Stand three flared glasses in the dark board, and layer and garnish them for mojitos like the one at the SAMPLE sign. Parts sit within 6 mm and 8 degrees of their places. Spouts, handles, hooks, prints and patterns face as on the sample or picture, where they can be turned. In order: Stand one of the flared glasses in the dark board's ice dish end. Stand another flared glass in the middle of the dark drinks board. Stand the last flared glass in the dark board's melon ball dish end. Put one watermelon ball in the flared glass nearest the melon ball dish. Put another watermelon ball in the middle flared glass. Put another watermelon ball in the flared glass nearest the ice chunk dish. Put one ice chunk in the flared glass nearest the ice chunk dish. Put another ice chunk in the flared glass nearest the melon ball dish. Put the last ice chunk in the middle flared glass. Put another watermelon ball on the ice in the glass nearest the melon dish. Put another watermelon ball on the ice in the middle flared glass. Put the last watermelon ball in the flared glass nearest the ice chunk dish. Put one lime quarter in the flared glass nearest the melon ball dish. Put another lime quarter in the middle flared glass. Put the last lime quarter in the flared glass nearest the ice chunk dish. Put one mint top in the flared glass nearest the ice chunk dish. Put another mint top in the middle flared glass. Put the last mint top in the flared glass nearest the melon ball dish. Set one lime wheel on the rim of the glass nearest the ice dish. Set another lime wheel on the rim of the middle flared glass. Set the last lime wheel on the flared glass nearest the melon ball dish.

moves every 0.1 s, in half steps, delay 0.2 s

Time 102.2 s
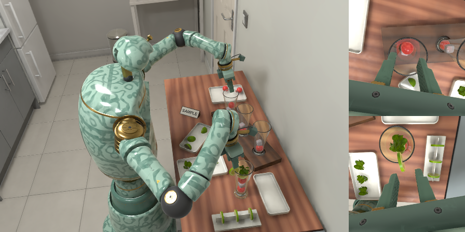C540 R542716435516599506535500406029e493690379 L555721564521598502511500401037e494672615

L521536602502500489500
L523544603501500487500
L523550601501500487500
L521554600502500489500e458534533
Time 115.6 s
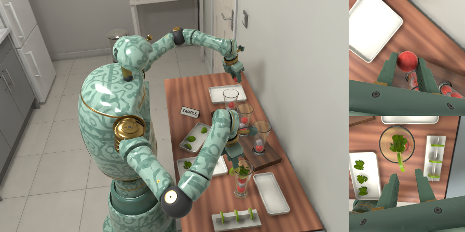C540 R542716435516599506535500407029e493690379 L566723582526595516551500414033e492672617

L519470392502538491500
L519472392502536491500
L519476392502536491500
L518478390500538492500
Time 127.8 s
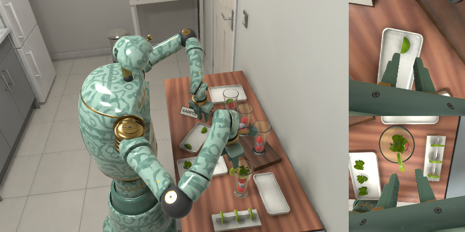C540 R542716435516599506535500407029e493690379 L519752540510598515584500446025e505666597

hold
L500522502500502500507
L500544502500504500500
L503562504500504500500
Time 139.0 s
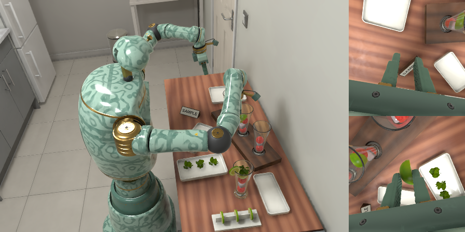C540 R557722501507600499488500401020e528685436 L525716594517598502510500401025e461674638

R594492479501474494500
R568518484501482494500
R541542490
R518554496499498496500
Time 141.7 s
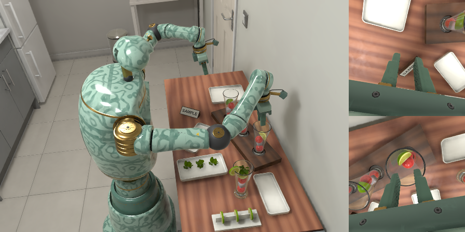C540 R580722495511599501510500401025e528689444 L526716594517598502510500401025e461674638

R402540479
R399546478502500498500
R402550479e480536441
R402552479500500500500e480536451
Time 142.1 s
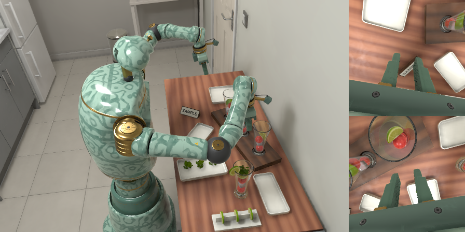C540 R564726492513599501510500401025e526693429 L526716594517598502510500401025e461674638

R404552481500500498500
R406556481
R413558483502500498500
R419560484
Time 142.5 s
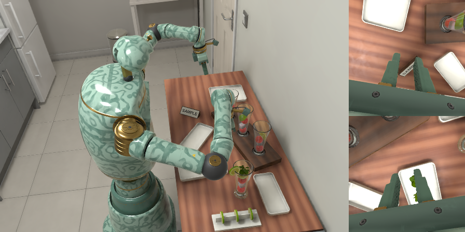C540 R544737488516599501510500401025e522700418 L526716594517598502510500401025e461674638

R440554488
R464544493
R485526497
hold
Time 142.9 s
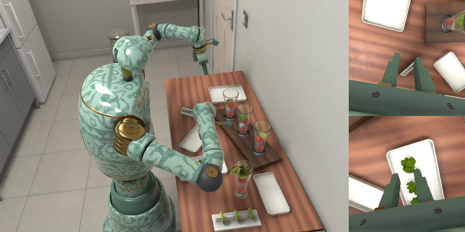C540 R528749484517598502510500401025e518707412 L525716594517598502510500401025e461674638

hold
hold
R500504500500492500529
R502510498500482498500e489524496
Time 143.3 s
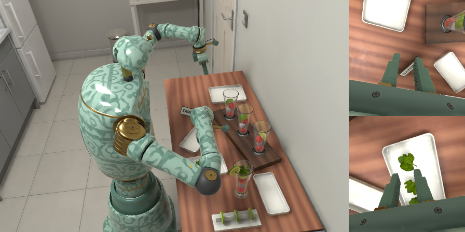C540 R526752484517599502510500401025e517709412 L526716594517598502510500401025e461674638

R504512497500472498500
R504512497500466500500
R504512497500464500500
R504512497500462500500
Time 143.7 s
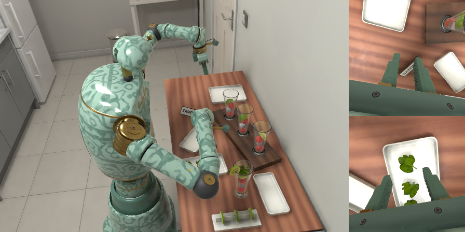C540 R527754483517598504525500403054e515713411 L526716594517598502510500401025e461674638

R504512497500462498500
R502512500500462498500
R502512500502464498500
R502512500502464500500
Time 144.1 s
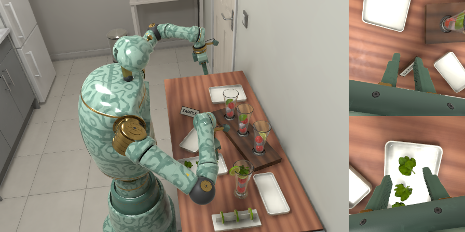C540 R528757483515599508550500414054e512718409 L526716594517598502510500401025e461674638

R502512500500462500500e483524497
R502516502500462498500
R503528504500470498500
R503538505500480500500
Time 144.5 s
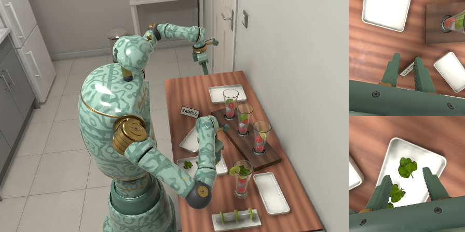C540 R528760483512599512572500431054e509722408 L526715594517598502510500401025e461674638

R504542507500490500500
R504538507
R501522504
R500506500
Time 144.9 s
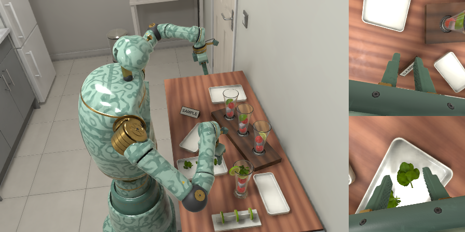C540 R529768484510599514580500441054e505728409 L526716594517598502510500401025e461674638

hold
hold
R500498500500500500479
hold
hold
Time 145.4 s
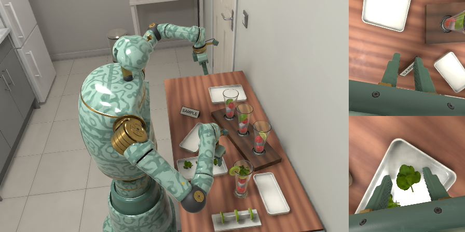C540 R529770484510599514580500440054e504730409 L526716594517598502510500401025e461674638

hold
R498500500
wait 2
R498476498
R498450498
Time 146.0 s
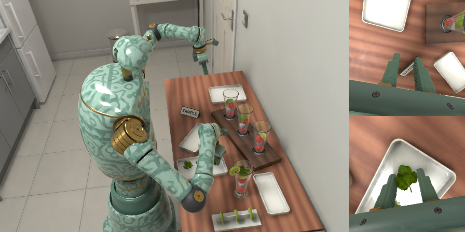C540 R529770484510599514580500440034e504730409 L526716594517598502510500401025e461674638

R500424498
R504410499
R521404504500508500500e543434510
R541410510500516500500
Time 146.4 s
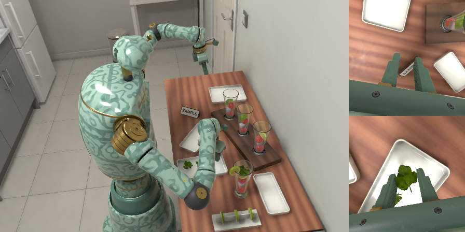C540 R529760484510598514580500440034e508724409 L526716594517598502510500401025e461674638

R560416514500522500500
R573424516500526500500
R579428518502528500500
R582434520502528498500
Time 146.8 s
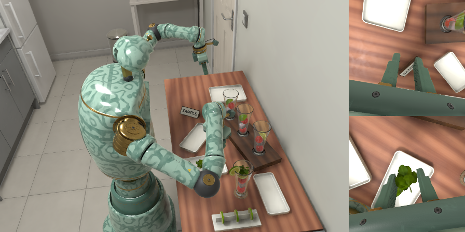C540 R537741486512598513574500433034e517710412 L526716594517598502510500401025e461674638

R586436519502528498500
R588442519502528498500
R592446520502528498500
R592452520501526496500
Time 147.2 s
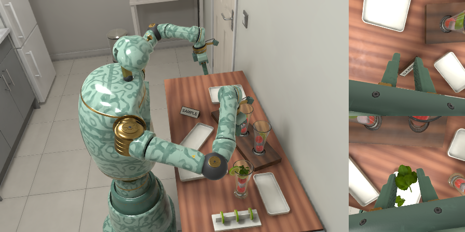C540 R554727490515598511559500419034e523697421 L526716594517598502510500401025e461674638

R592464520501524496500e515478571
R583484518501520496500
R558516513500514498500
R532544508500508498500
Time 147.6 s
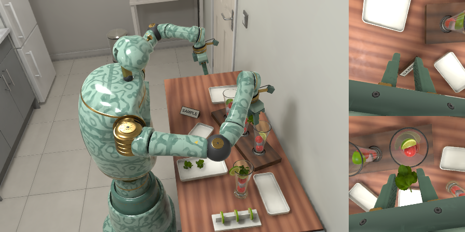C540 R573717494517598509542501409034e527689434 L526716594517598502510500401025e461674638

R515556501
R504556499
R500548500
R498538500
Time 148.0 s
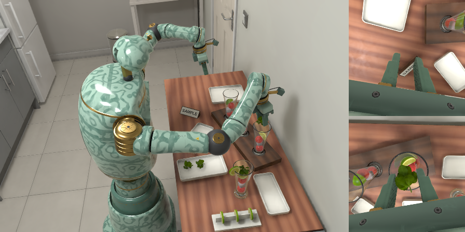C540 R582724496518598507536500407034e528693441 L526716594517598502510500401025e461674638

R498522500
hold
hold
hold
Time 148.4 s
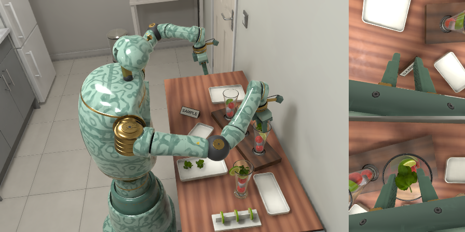C540 R582732496519598507536500407034e527698440 L526716594517598502510500401025e461674638

R500498500500500498504
hold
hold
hold
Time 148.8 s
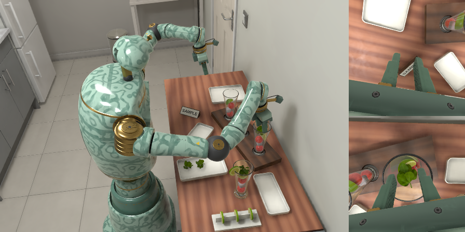C540 R582732496519598507536500407038e527699440 L526716594517598502510500401025e461674638

hold
hold
R498474498
R496446499
R489432498
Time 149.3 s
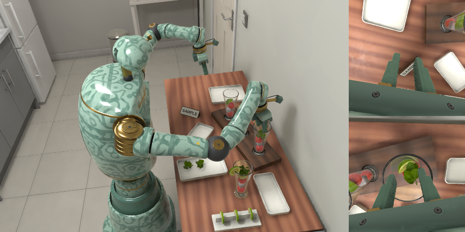C540 R582732496519598507536500407038e527699440 L526716594517598502510500401025e461674638

R476438495500500502500
R446464487499498504500
R416494479497498507500
R397520474496496509500
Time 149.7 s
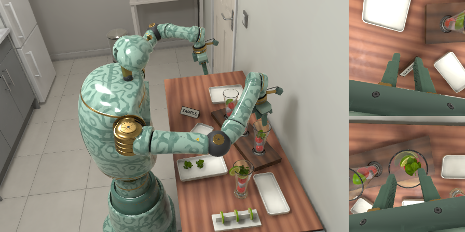C540 R580720496519598507536500407038e528691439 L526716594517598502510500401025e461674638

R390534474496496511500
R389544476497496513500
R389550476497496513500
R391554476496496511500
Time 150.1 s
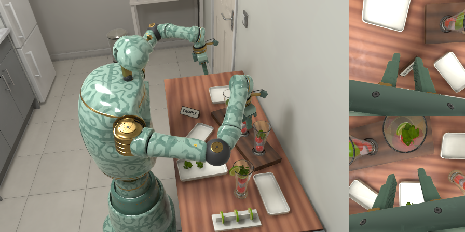C540 R561722491515599506538500408038e526691426 L526716594517598502510500401025e461674638

R393554475496496511500
R395556475496496511500e483530467
R395560477494496511500
R401564477494496511500
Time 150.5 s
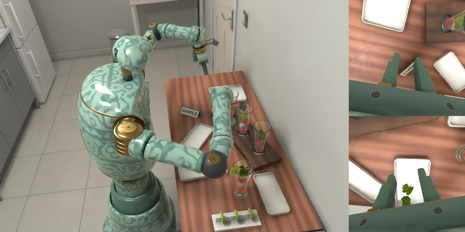C540 R539733486509600504541500409038e522694416 L526716594517598502510500401025e461674638

R410564480496496511500
R432556485
R457546490499498504500
R479526496
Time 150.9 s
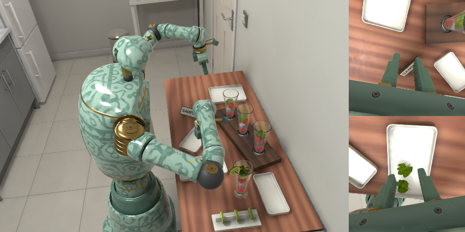C540 R519745482502600500543500410038e519702411 L526716594517598502510500401025e461674638

hold
hold
hold
R498508502500510500515
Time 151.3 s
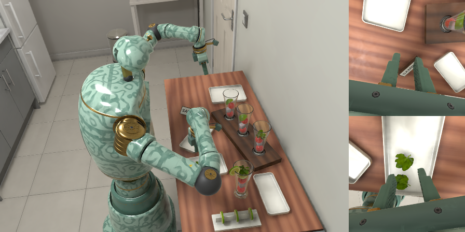C540 R513752481500600500544500410038e517706409 L526716594517598502510500401025e461674638

R499516504500520500500
R497522505500528500500
R499524504500534500500e496518501
R499526504502538500500
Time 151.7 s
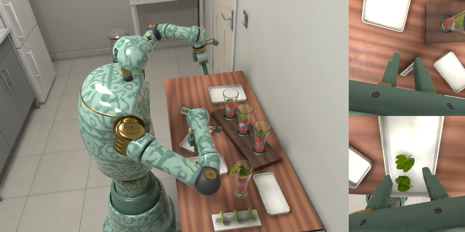C540 R513754481500600500535500406053e517707410 L526716594517598502510500401025e461674638

R498528502502538502500
R498536502500532500500
R498546502500524500500
R498546502500514500500
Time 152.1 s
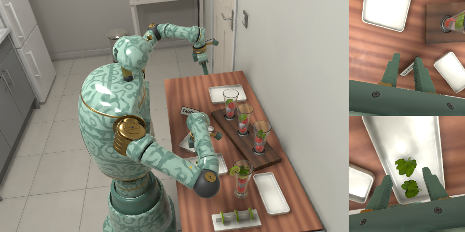C540 R513760482500600500509500400053e516710410 L526716594517598502510500401025e461674638

R500540498
R500524498
hold
hold
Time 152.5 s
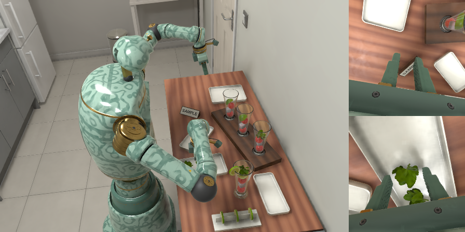C540 R513769482499600500501500400053e514716410 L526716594517598502510500401025e461674638

hold
R500500500500500500485
hold
hold
R498498500
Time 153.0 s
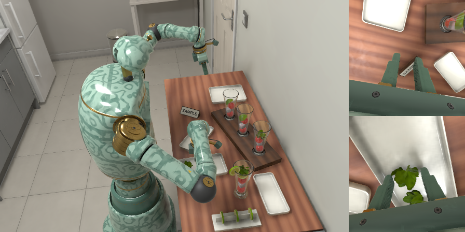C540 R513770482500600500501500400042e513717410 L526716594517598502510500401025e461674638

hold
hold
hold
R500474500
R500446500
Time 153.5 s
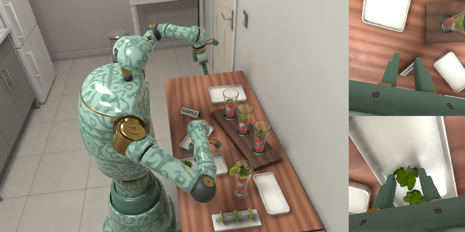C540 R513770482500600500501500400039e513717410 L526716594517598502510500401025e461674638

R500420500
R505406503500498498500
R524406519499494496500e530434526
R547412537498490492500
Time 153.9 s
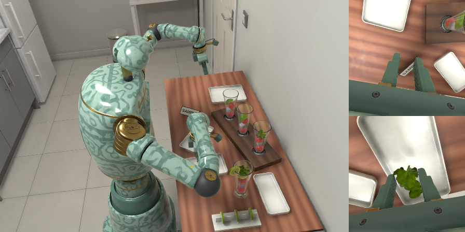C540 R513757482500600500501500400039e516710410 L526716594517598502510500401025e461674638

R561422551500488490500
R571430557501486487500
R576436562501484485500
R578440563501484485500
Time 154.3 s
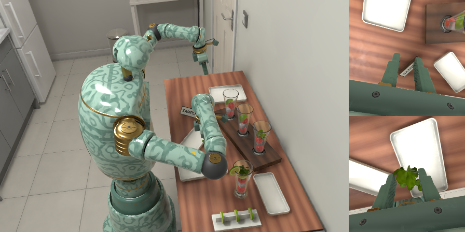C540 R523739490506600501508500400039e523696418 L526716594517598502510500401025e461674638

R579444567503484485500
R581448567505484485500
R584450569505484485500e510500567
R584454571505484485500e506504578
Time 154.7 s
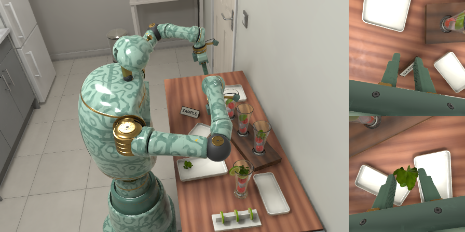C540 R540727504515599503520500402039e527689431 L526716594517598502510500401025e461674638

R586460572505486485500e502508581
R586466572505486483500
R578486563503488487500
R566506554504492489500
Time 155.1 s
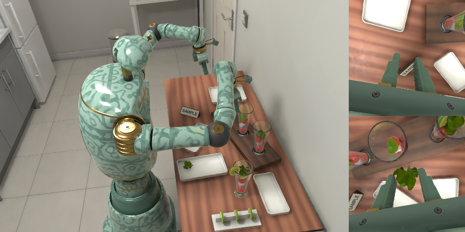C540 R557718519523597508530500405039e528688447 L526716594517598502510500401025e461674638

R541532532503496493500
R517550513503498495500
R504554501
R502544498
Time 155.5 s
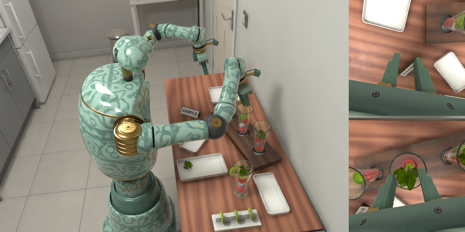C540 R569721528527596510535500406039e526692460 L526716594517598502510500401025e461674638

R500524500
hold
hold
hold
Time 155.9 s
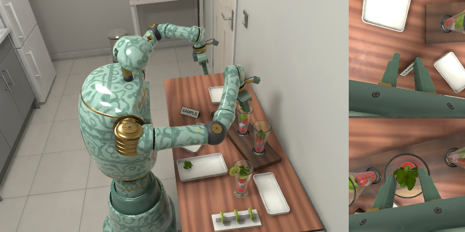C540 R569729528528595511536500407039e526698459 L526716594517598502510500401025e461674638

R498500500500500500505
hold
hold
R500498498
hold
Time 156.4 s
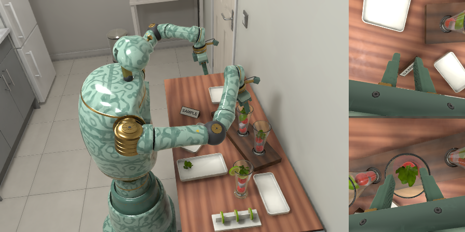C540 R569729528528595511536500407044e526698459 L526716594517598502510500401025e461674638

hold
hold
R498474500 L493504475500502500530
R497448496 L485508448500508500500
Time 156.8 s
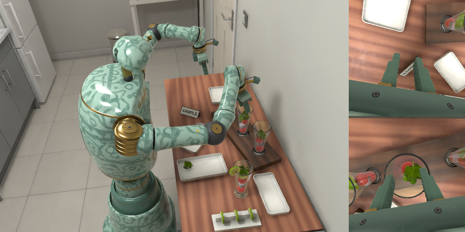C540 R569729528528595511536500407044e526698459 L526716594517598502510500401025e461674638

R491438475 L480512424500520498500
R484444450498500500500 L478516411499530496500
R478460421498500502500 L477518407499536496500
R471474400497500505500 L475516409500538498500e544490477
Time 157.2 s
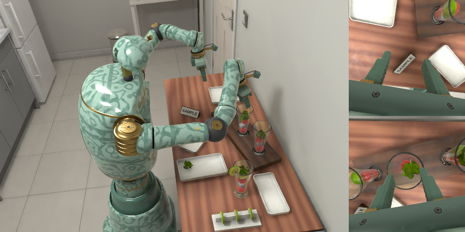C540 R568719525529595511536500407044e527693458 L523718582518598500500500400055e464673636

R466486386497500507500 L476516411500540498500e548488474
R464490385497500507500 L476516411499540496500
R466498384497500507500 L476518413497540496500
R466500386497500507500 L478516413497540496500
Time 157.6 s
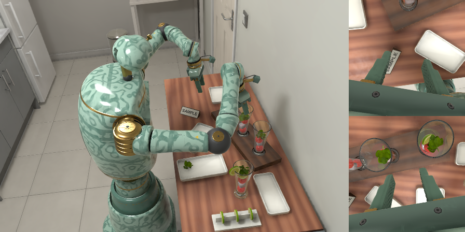C540 R562714505526596510536500407044e528689439 L518722563520598495473500404055e474671632

R464504385497500507500e467504401 L476518411497538496500
R464504385495500507500 L476518411498538498500
R466506386495500507500 L478518413498540498500
R466506386497500507500 L476520413497540496500
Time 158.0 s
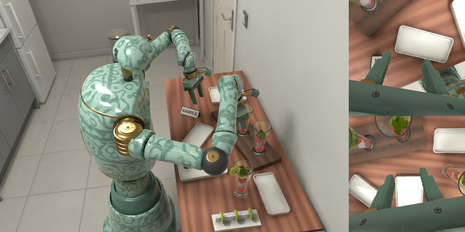C540 R555713481523597509536500407044e523689416 L514725545520597488447500415055e486672623

R466506386497500507500 L474522415497538496500
R466508386497500507500 L476522413495538497500
R467508388497500507500 L476522415496540499500
R468508394497500507500 L476524415496540499500
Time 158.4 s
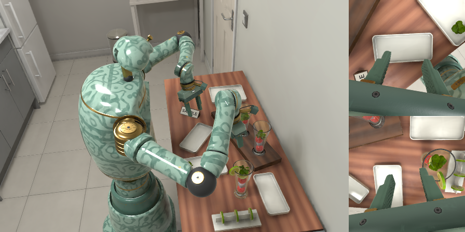C540 R549714458519598508536500407044e512690396 L509730527517597482425501434055e498675611

R474506412 L476526415496540499500
R479506437 L475528417496538499500
R489502468 L475532419496538499500
R496500489 L478538421496538499500
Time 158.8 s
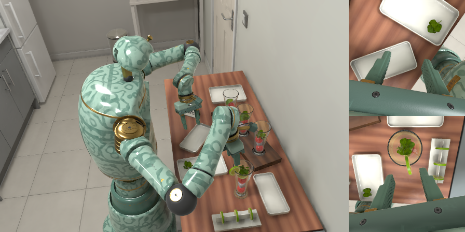C540 R543716438516598507536501407044e497690382 L504735508511596475409500458055e508682596

R500500498 L480546422496536499500
L481552426496532499500
L486554444498522498500
L493548467500512498500
